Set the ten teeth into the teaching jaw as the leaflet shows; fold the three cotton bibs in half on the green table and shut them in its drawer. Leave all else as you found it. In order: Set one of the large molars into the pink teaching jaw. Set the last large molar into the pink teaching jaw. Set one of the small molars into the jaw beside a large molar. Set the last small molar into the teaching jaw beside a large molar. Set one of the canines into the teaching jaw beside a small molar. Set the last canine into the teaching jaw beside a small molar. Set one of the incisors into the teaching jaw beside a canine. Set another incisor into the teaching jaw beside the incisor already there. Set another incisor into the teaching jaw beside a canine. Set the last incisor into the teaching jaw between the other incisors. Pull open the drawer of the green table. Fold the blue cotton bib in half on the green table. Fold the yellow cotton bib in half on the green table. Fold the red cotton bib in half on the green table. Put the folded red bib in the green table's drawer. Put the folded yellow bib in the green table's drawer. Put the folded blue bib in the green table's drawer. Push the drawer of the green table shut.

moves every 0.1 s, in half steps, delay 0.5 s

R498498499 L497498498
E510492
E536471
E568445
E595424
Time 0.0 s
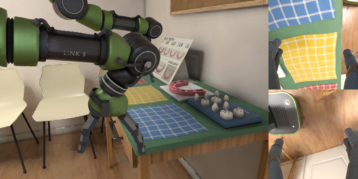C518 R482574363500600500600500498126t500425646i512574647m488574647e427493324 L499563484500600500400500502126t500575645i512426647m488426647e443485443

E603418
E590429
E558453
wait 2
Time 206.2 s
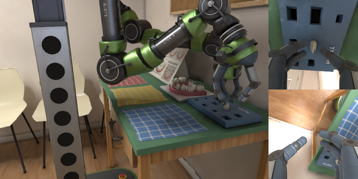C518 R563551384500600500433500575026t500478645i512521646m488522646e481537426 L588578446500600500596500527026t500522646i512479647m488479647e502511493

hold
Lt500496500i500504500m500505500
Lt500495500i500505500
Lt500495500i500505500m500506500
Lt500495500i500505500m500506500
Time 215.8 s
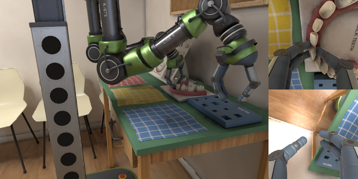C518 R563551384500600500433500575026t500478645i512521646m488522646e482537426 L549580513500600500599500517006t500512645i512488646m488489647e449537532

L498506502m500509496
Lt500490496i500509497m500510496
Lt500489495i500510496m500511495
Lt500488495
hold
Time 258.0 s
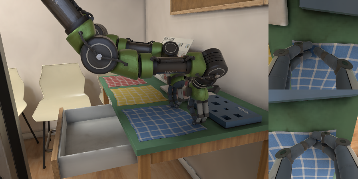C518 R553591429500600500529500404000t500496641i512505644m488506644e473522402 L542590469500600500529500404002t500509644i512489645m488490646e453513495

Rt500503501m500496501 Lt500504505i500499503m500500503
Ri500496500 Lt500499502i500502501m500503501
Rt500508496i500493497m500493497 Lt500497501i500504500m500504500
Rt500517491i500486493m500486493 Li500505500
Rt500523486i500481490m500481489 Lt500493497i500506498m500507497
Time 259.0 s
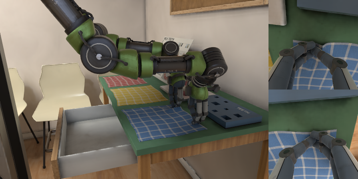C518 R553590429500600500529500404000t500497645i512503647m488503647e473522402 L542590468500600500529500404000t500504646i512496647m488496647e454513495

hold
hold
hold
hold
hold
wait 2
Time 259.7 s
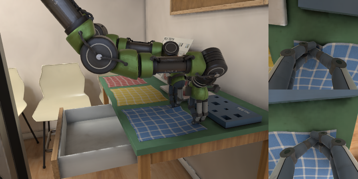C518 R553590429501600500529500404000t500500644i512502647m488502646e473522402 L542590468500600500529500404000t500500644i512498646m488498647e454513495

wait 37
Rt500517490i500483491m500483491 Lt500483489i500516491m500517491
R498500502t500510494i500489494m500489494 L498504502t500490494i500510494m500511494
Rt500494500i500504499m500504499 Lt500507500i500495499m500495499
R498498500t500493502i500504500m500504500 L497504504t500508502i500496500m500496500
Rt500486501i500513500m500513500 Lt500515502i500487501m500486501
R498496498t500493502i500509501m500506501 L495502505t500508503i500490502m500490502
R498496498t500487501i500514501m500512501 Lt500518502i500481501m500480501
R498496498t500495500i500504500m500504500 L493502505t500512502i500488501m500487501
R498496498t500490500i500508500m500510500 Lt500522501i500480500m500480500
R498496498t500497500i500502500m500504500 Lt500518502i500487501m500486501
R498496498t500492500i500508500m500509500 L496504501t500526501i500481500m500480500
R498496498t500496500i500504500m500504500 Lt500521500i500486500
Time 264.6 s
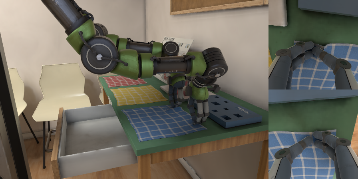C518 R553590429500600500529500404004t500489645i512511646m488510646e473522402 L542590469500600500529500404000t500508644i512491646m488491646e453513495

R500496498t500492500i500508500m500508500 L495504503t500523499i500487499m500483499
R500496498t500497500i500504500m500503500 Lt500522499i500497500m500493500
Rt500494500i500507500m500507500 L495502503i500502501m500501501
R498494498i500504500m500504500 Lt500505500i500500501m500501501
Rt500493500i500506500m500507500 L495502503t500487501i500504501m500506501
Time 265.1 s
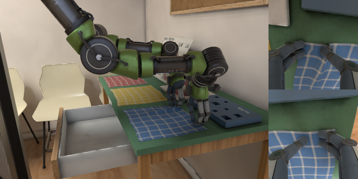C518 R553589428500600500529500404022t500480645i512519647m488519647e473522402 L542590469500600500529500404036t500525645i512471646m488472646e453514495

Rt500497500i500503500m500503500 L495502503t500493502i500496501m500499501
R498496500t500494500i500506500m500506500 L495502503i500495501
L495502503i500494500m500497500
R498496500 Lt500501500i500493500
Lm500497500
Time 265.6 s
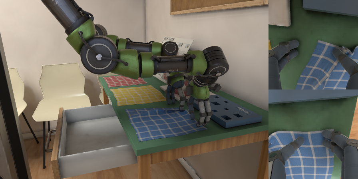C518 R554589428500600500529500404039t500471645i512528647m488528647e473522402 L542590470500600500529500404073t500551644i512462646m488459646e453514495

hold
hold
R498498498 Lm500497500
R501498496
R502498490498500500500
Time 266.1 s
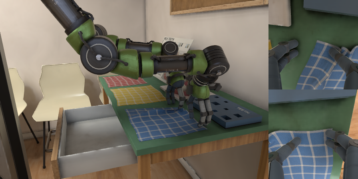C518 R554588427500600500529500404053t500464645i512534647m488534647e473522401 L542590470500600500529500404066t500543645i512459646m488460646e453514496

R502498488 L495504503m500497501
R502498484
R503498482498498500500
R503500480 Lt500500501i500499501
R503504482
R502508488 L495506503500500500500
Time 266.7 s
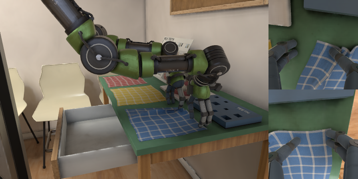C518 R554588426500600500529500404053t500464645i512535647m488535647e473522401 L542590470500600500529500404068t500543645i512457646m488458646e453514496

R501510496 L495506503i500501500
R500510500 L495506503502500502500t500498500m500501500
R498508502 Lt500494499i500504499m500505499
Lt500491498i500506499m500507499
Lt500500499i500501500m500499500
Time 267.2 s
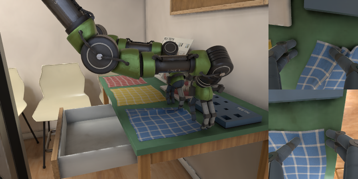C518 R555588423500600499530499405053t500464645i512535647m488535647e474522400 L542590470500600500529500404069t500543646i512456647m488458647e453514496

Lt500502500
hold
Lt500504501m500495500
Rt500500501i500499500m500499500 L495506503500500500500t500501501i500499500m500497500
Rt500504500i500497500m500497500 Lt500501501
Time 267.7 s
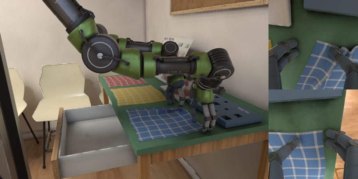C518 R555590422500600499530499405053t500464645i512535647m488535647e475521400 L542590470500600500529500404064t500541645i512459646m488462646e453513495

Rt500500501i500499500m500499500 Lm500501500
Rt500501500
Ri500499500m500499500 Lt500498500i500502500m500503500
Rt500504499i500497499m500497499 Lt500494500i500505500m500505500
Rt500502500i500499500m500499500 Lt500487498i500510499m500510499
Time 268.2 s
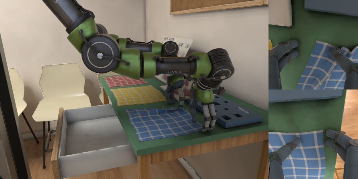C518 R555590422500600499530499405053t500464645i512535647m488535647e475521400 L542590470500600501529501404065t500541645i512460647m488459646e453513495

Rt500504500i500497500m500497500 Lt500482497i500514499m500513499
Rt500499500i500499500m500499500 Lt500480496i500514498m500514498
Rt500506499i500496499m500496499 L496504501t500487498i500511499
Rt500503500i500499500m500499500 Lt500510502i500496501m500496501
Rt500505500i500497500m500496500 Lt500515503i500492502m500491502
Rt500511498i500493499m500493499 Li500490502
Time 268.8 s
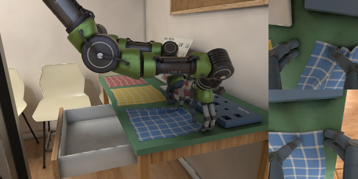C518 R555590422500600500530500405049t500465645i512532646m488532646e475521400 L542590470500600500529500404060t500540645i512463646m488462646e453513496

Rt500499500i500501500m500501500 Lt500511502i500491501m500493501
Rt500501501 Lt500508501i500492500
R498498500500500500500m500505501 L498498500500500500500t500508501i500492500m500495500
Lt500508501
R498500502 Lt500507501i500501500m500498500
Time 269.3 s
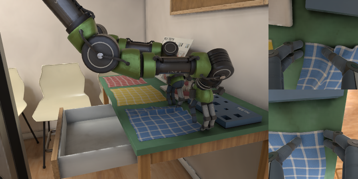C518 R555590422500600500530500405046t500466645i512529646m488529646e475521400 L542590470500600501529501404042t500529644i512469646m488469646e453513495

Li500504500m500501500
L498500502
Lt500502500i500503500m500502500
Lt500503500i500499500m500499500
R498502502 Li500499500
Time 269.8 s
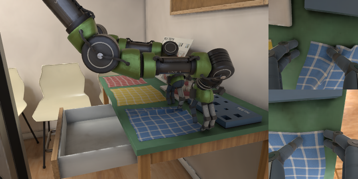C518 R555590422500600500530500405043t500469645i512530646m488530647e475521399 L542590470500600501529501404060t500538646i512459647m488462647e453514495

L498502500
R498504502t500499500 L498504500
R498506502t500498500 Lt500502500
hold
L498504502t500502500
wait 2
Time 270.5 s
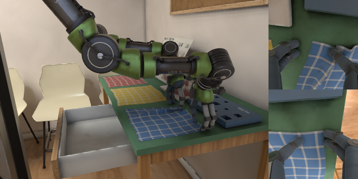C518 R555590422500600500530500405043t500469646i512530646m488530647e475521400 L542590470500600501529501404061t500541646i512462647m488462647e453514495

Rt500500501m500499500 Lt500499500i500501500m500501500
Rt500504500i500497500m500497500 Lt500494500i500505500m500505500
Rt500508499i500495500m500494499 Lt500489498i500509499m500509499
Rt500510498i500493499m500492498 Lt500486498i500510499m500510499
Rt500499500i500500501m500499500 Lt500486497i500510498m500510498
Rt500499501m500502501 Lt500492499i500507499m500508499
Ri500501501m500502501 Lt500506502i500497501m500497501
Lt500510503i500492502m500493502
Rt500502500i500497500m500497500 Lt500511503i500490502m500491502
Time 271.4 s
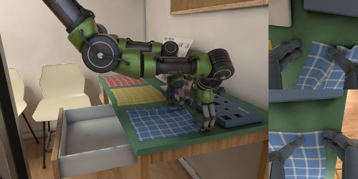C518 R555590422500600500530500405040t500471645i512528646m488528647e475521400 L542590470500600500529500404055t500538645i512465646m488465646e453513495

Rt500506499i500495499m500495499 Lt500510502m500493501
Lt500509501i500495501
Rt500505499 Lt500509500i500497500
Lt500505500i500499500m500499500
Lt500496500i500502500m500502500
